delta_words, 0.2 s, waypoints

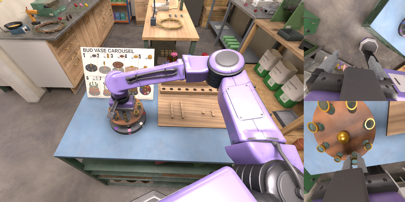R -121 513 343, 0 100 -1, 100 0 -4, 19. L -542 192 49, 0 100 0, 92 0 38, 94. Base. Head -23 50. Camera 635, 0 76 65, 100 0 0

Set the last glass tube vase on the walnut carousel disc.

R down 17 tipaway 0 close 5 L right 0 B500500500
